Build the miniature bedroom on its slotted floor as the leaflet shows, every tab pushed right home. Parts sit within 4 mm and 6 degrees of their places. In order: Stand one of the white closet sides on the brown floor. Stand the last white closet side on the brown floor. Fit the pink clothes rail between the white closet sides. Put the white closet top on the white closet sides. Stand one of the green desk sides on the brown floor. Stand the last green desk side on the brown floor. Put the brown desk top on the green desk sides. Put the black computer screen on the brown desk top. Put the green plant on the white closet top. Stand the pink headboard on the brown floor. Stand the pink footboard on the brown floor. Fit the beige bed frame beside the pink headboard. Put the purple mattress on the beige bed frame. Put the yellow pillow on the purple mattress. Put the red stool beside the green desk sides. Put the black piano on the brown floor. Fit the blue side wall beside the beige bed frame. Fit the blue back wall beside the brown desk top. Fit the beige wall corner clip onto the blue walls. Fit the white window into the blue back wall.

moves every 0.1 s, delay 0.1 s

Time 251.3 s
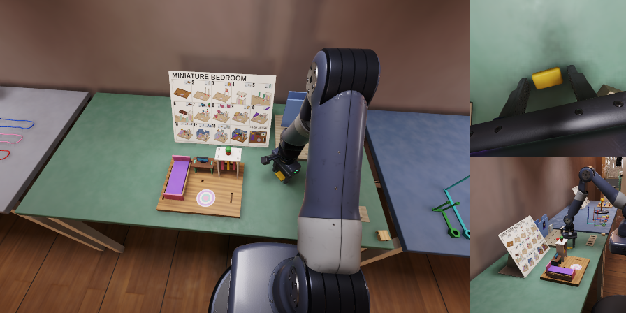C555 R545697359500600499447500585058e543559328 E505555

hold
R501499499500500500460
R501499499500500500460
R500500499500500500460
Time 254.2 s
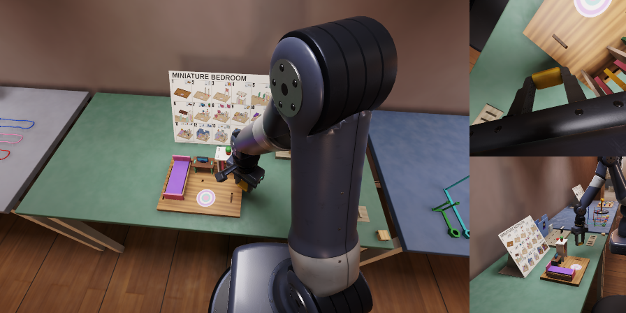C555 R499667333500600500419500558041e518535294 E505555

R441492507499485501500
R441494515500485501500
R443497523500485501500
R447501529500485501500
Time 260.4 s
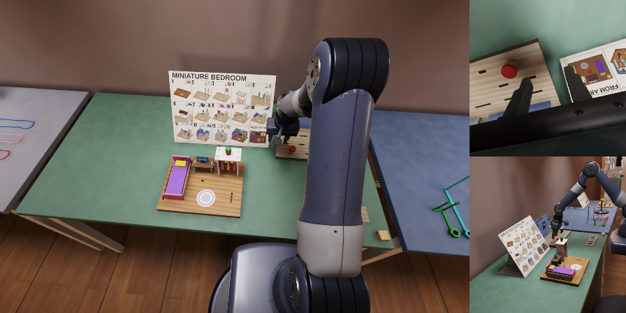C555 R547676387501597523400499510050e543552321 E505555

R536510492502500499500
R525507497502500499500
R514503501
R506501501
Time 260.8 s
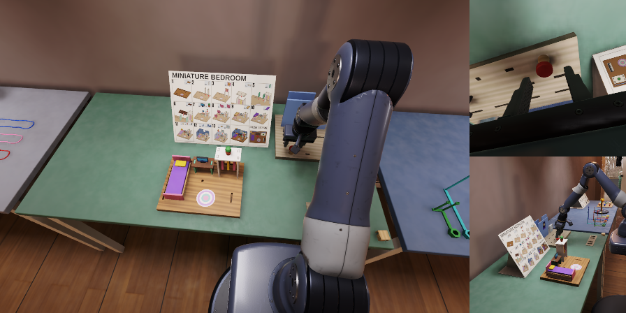C555 R558679386502597525401500510050e550553322 E505555

hold
R500499499
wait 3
R499499499
hold
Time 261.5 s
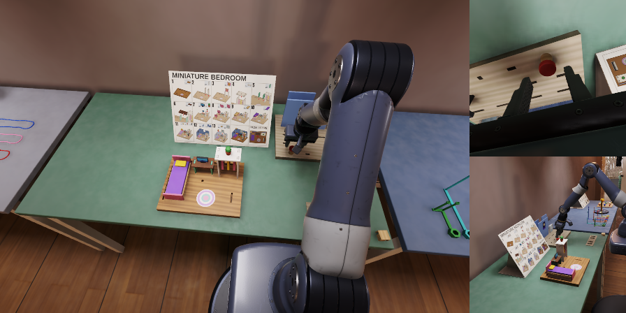C555 R559679386502597525401500510050e550553322 E505555

hold
hold
R500509499500500500489
R500518499
R500519499
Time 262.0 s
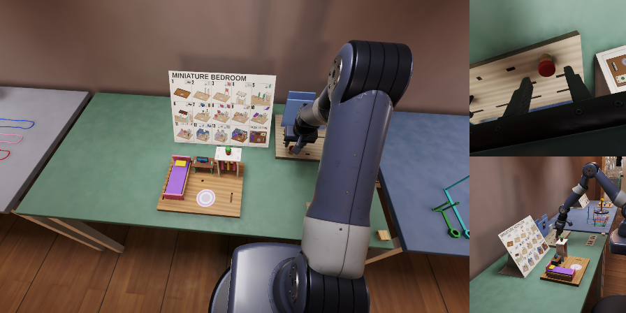C555 R559682386502597525401500510044e550556324 E505555

R501514499
R501508499
hold
R500499499
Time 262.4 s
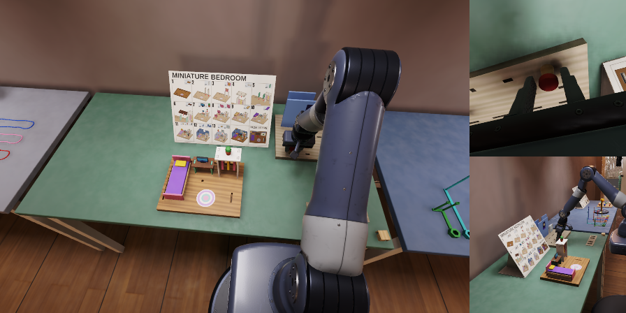C555 R559688386502597525401500510039e550558326 E505555

hold
R500499499500500500461
hold
hold
hold
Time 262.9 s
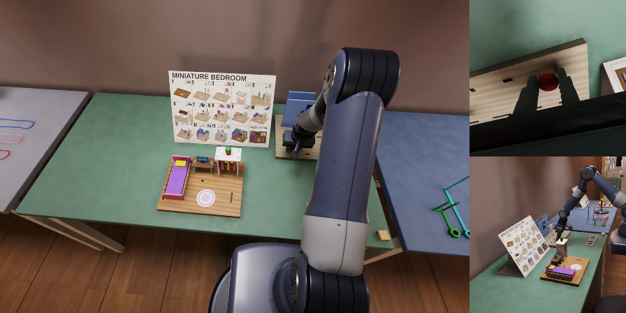C555 R559687386503597525401500510027e550558326 E505555

R500498499
R500494499
R500489499
R500484499
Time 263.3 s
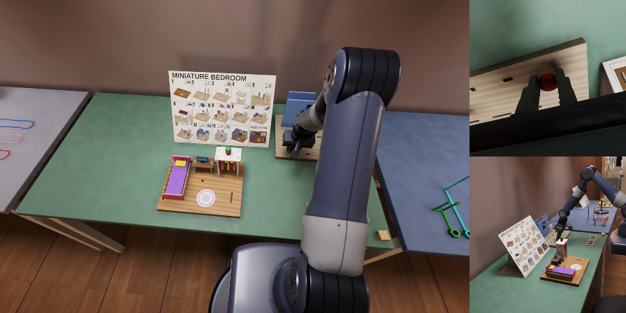C555 R559686386503597525401500510026e550557325 E505555

R500483499
R500489499
R501496499
hold
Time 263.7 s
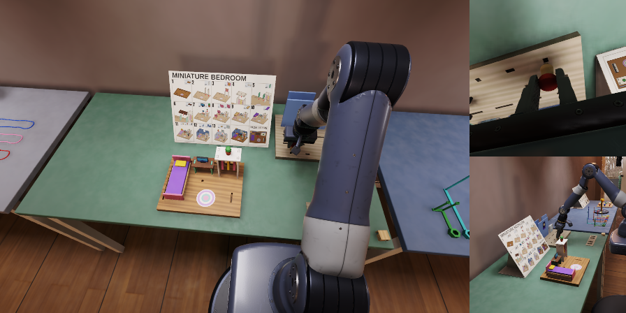C555 R558681386502597525401500510026e550554323 E505555

hold
R498498491
R495496481
R487494467
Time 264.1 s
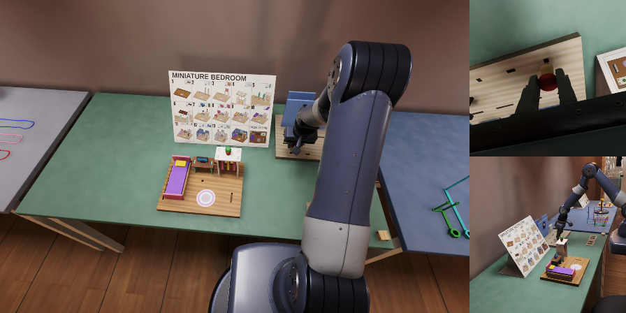C555 R558680383502597525401500510026e549552321 E505555

R480495455
R472495450
R466495450
R461496453
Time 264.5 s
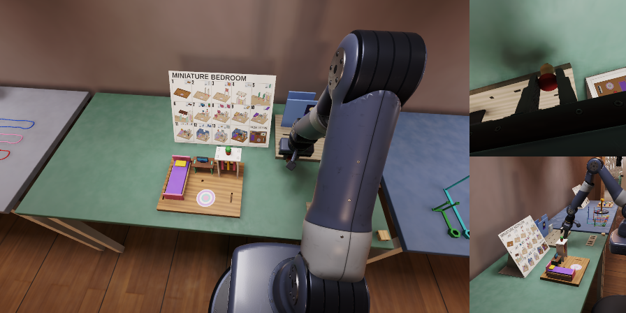C555 R548678365503597525401500510026e542543312 E505555

R457496457
R453497463
R449497468499500501500
R445498475
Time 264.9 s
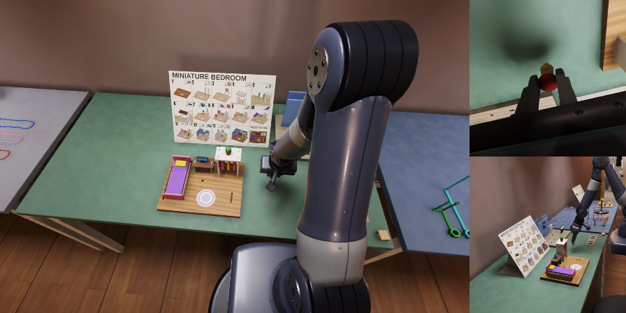C555 R528676347503597525401501510026e529539305 E505555

R443498482
R441499489
R440500496
R440501504
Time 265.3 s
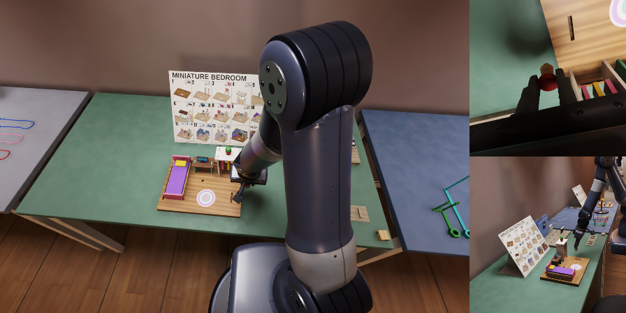C555 R503675341503597525401501510026e514539300 E505555

R440501511
R443503517
R449504520
R461506520
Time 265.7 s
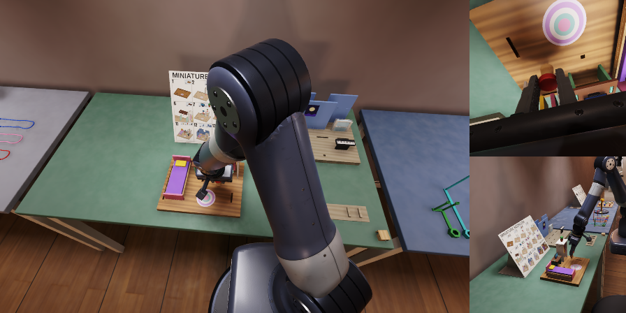C555 R478677346503597524401500510026e501546301 E505555

R472508517
R484511511
R494511505
R499507501
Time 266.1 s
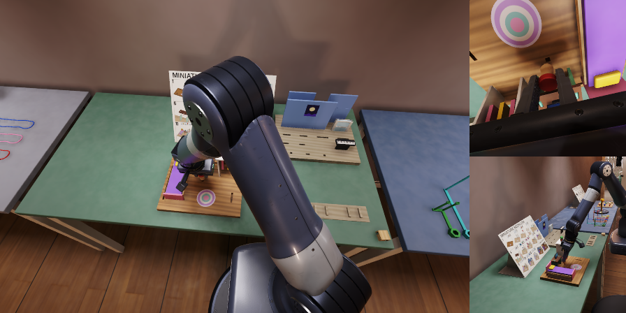C555 R467682352503597524401500510026e496552305 E505555

hold
hold
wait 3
R502499500
hold
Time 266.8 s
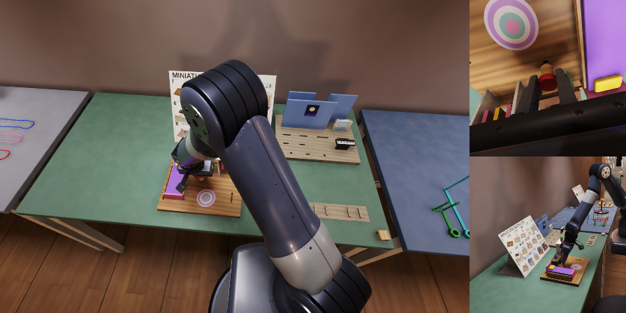C555 R467682352502597524401500510026e495552305 E505555

hold
hold
R501502499
R501505499
R500506500
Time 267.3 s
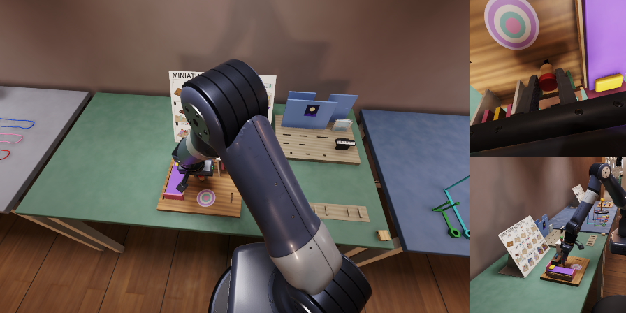C555 R467683352502597524401500510026e495553306 E505555

R500506500
R501506499
R501507499
R501506500
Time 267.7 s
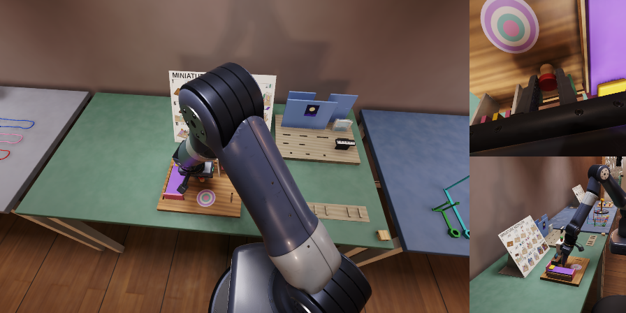C555 R467686352502597524401500510026e494555307 E505555

R501505500
hold
hold
R501501499500500500511
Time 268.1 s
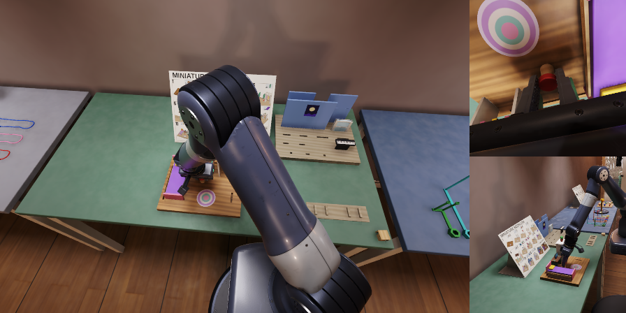C555 R467687352502597525401500510026e493556307 E505555

R501500499
hold
R501498500
R501496500
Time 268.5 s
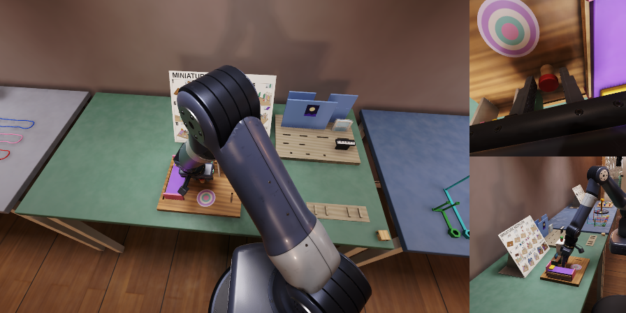C555 R467688352503597525401500510037e493556307 E505555

R500494499
R501487499
R502480499
R506476497500499500500
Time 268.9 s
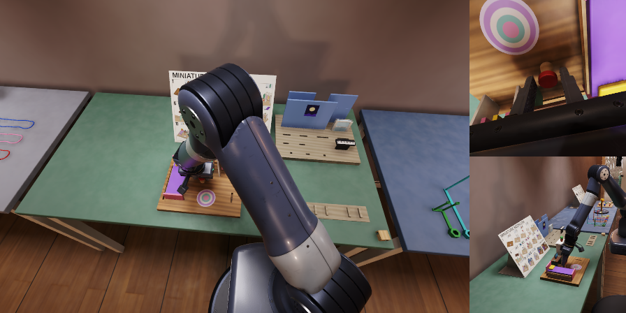C555 R467684352502597525401500510037e495552305 E505555

R512475494500497500500
R527475488499494500500
R541476483498490500500
R551478481498487500500
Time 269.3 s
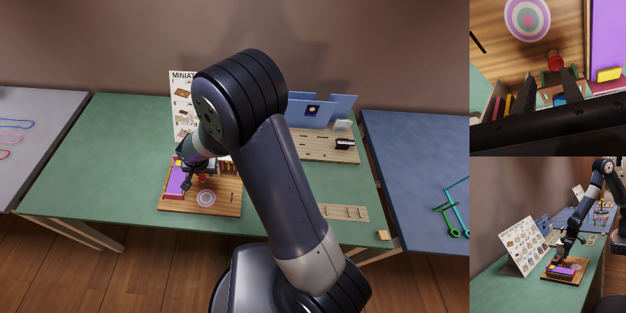C555 R475673349501597524400500503037e506542299 E505555

R556482483498486500500
R559485487497484499500
R560488491497483499500
R561491496497482499500
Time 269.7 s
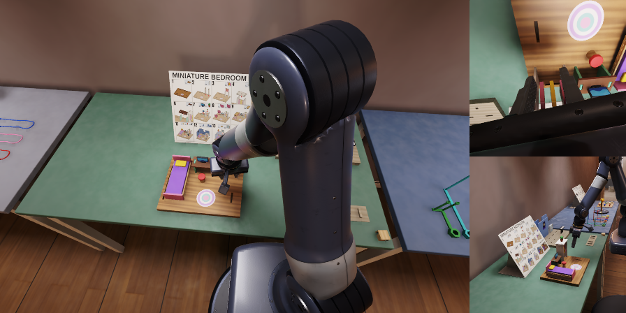C555 R499665342496598520402499481037e523533292 E505555

R562493500497481498500
R562494505497481498500
R562496509497481498500
R561499513497480497500
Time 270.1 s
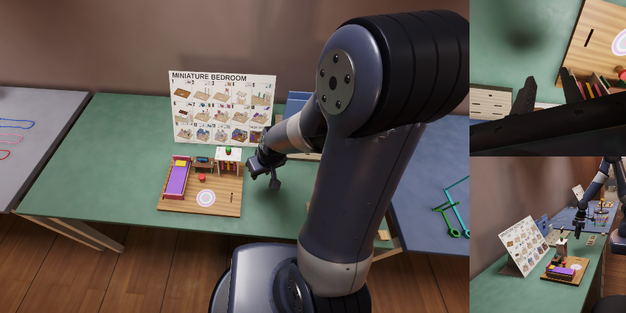C555 R526662343492599514411499454037e537531292 E505555

R560501517498480497500
R559502521498480497500
R558504524497481497500
R558506527497481497500
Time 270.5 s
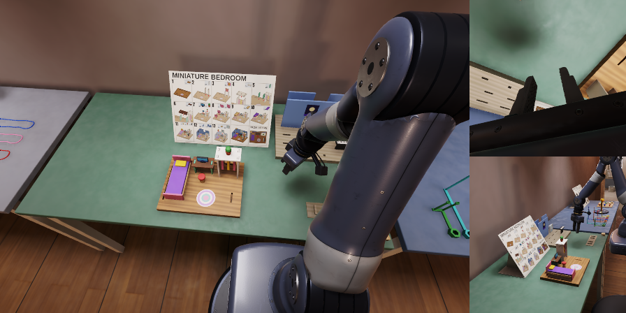C555 R555663352491599507431499427037e549535299 E505555

R556507530498481497500
R555508533499481496500
R552509534499482496500
R551510536499483497500
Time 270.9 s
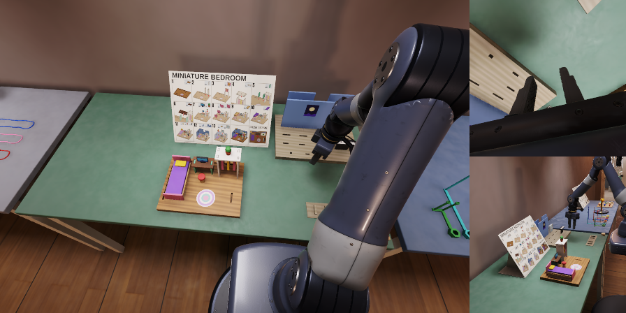C555 R576666364493600503451500413037e561545310 E505555

R550511537499483497500
R549511537499483497500
R547512537500484497500
R543512533500487497500
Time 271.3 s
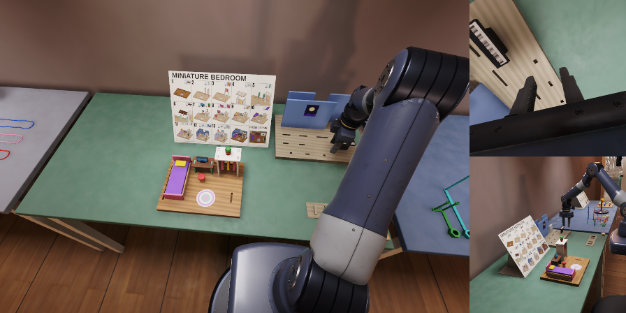C555 R597671380496600500475499403037e572561321 E505555

R537511527500490497500
R528510517501493498500
R519507508501496499500
R509503503500498499500
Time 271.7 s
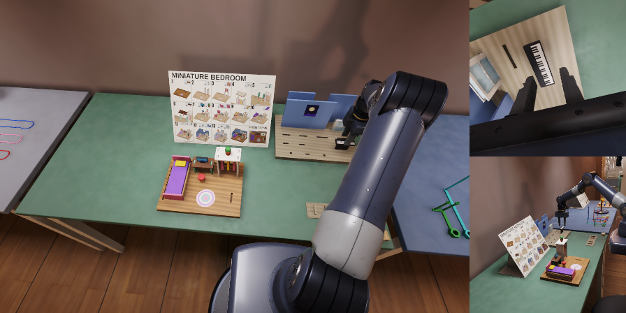C555 R612676389499600500489500401037e578572326 E505555

R502501501
hold
hold
hold
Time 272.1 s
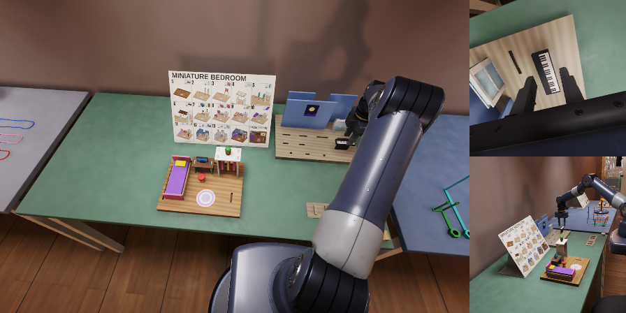C555 R613676390499600499490499400037e578573326 E505555

hold
R499499499
R498499499
hold
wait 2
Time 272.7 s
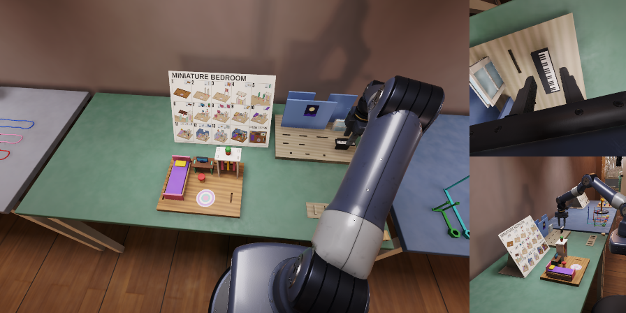C555 R613676390500600499490499400037e578573327 E505555

R500507499501500500500
R500514500
R500515500
R500511500
R500506499
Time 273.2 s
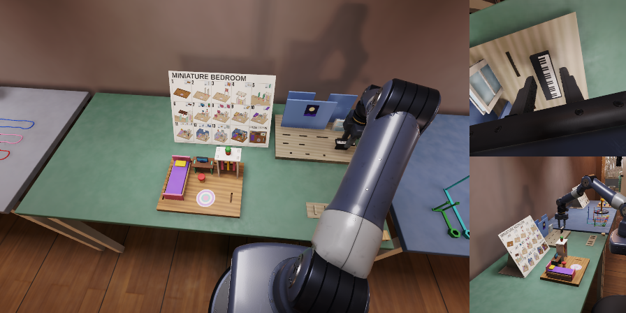C555 R613682390499600500490500400037e579577328 E505555

hold
hold
R500499500500500500463
hold
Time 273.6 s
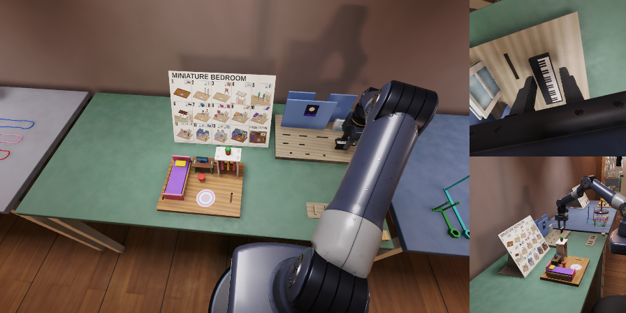C555 R613683390499600500490500400037e579577328 E505555

hold
hold
R500498499
R500494499
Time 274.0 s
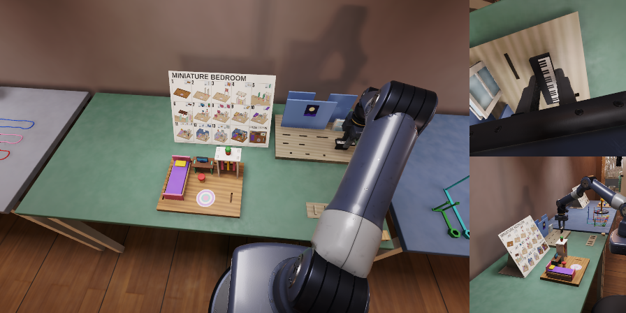C555 R613683390499600500490500400025e579577328 E505555

R500488499
R499484499
R499483499
R500489499
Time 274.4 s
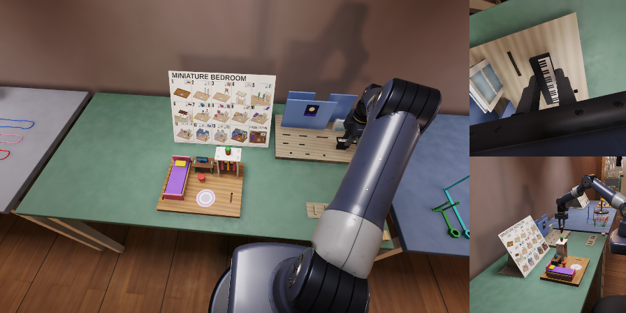C555 R613678390500600500490500400025e578573327 E505555

R500496499
hold
hold
R495494497500502500500
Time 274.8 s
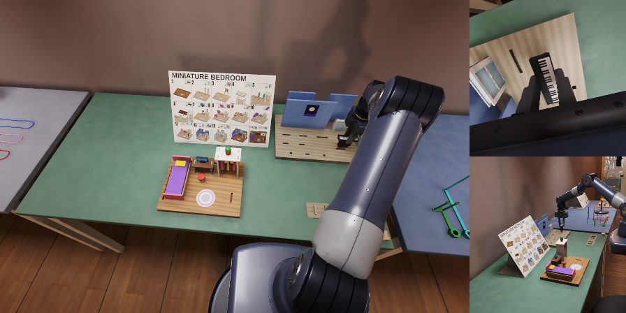C555 R613676390499600500490500400025e578573326 E505555

R488490494500505500500
R475490487501510500500
R462493479500515500500
R452495473500518500500
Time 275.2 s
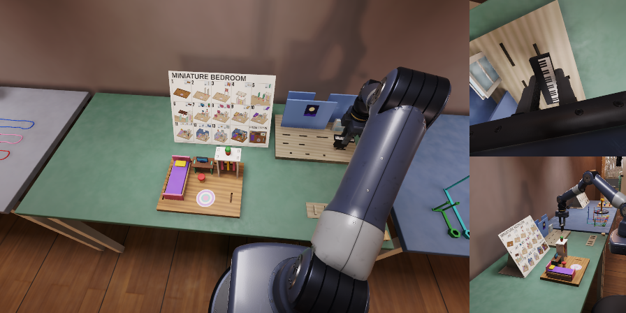C555 R603673385500600501476501403025e572564323 E505555

R448497469499520500500
R446499468499521500500
R445499469500521501500
R446499470500521501500
